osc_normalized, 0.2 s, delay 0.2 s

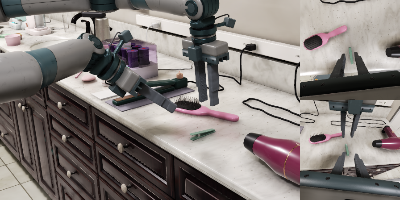R 722 114 979, 61 46 -64, 60 -80 0, 32. L 813 210 963, 5 7 -100, 79 -62 0, 32. Camera 982 -928 1391, -27 90 -35, 96 26 -6

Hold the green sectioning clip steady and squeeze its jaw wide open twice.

done
